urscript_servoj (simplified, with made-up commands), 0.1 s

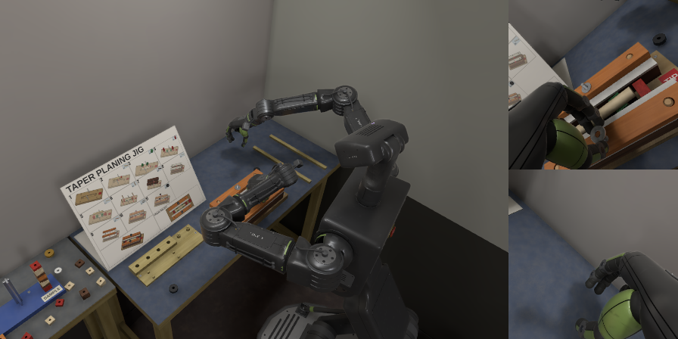R joints 109 45 -119 86 77 -48 49, 619 -271 137, 0 0 -100, 100 -1 0, 41, tips 15 19 124, 24 75 125, 6 74 126, -10 40 66, -21 39 59. L joints 83 8 -88 115 47 -98 95, 391 -77 113, 0 -1 -100, -99 16 0, 16, tips 16 -29 124, 24 -61 126, 6 -59 126, -10 -42 58, -22 -41 52. Torso joints 429. Base. Camera -57 835 1204, 34 -64 -68, -85 -52 7
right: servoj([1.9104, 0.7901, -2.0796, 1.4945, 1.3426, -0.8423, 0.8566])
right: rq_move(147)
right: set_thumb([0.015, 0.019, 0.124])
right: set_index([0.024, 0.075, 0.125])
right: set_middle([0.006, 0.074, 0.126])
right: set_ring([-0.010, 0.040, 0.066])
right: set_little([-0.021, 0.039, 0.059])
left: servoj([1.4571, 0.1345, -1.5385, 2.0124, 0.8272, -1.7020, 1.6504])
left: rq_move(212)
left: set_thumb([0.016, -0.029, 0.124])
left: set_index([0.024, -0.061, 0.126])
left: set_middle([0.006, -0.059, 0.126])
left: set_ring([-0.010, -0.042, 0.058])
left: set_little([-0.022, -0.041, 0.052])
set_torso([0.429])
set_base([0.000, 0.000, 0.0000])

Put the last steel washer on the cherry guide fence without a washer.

right: rq_move(146)
right: set_index([0.023, 0.075, 0.126])
right: set_middle([0.006, 0.075, 0.126])
right: set_ring([-0.010, 0.041, 0.066])
left: servoj([1.4498, 0.1376, -1.5457, 2.0164, 0.8180, -1.6986, 1.6534])
left: rq_move(251)
left: set_thumb([0.016, -0.037, 0.123])
left: set_index([0.023, -0.057, 0.124])
left: set_middle([0.007, -0.056, 0.124])
left: set_little([-0.021, -0.041, 0.053])
set_base([0.000, 0.000, 0.0004])
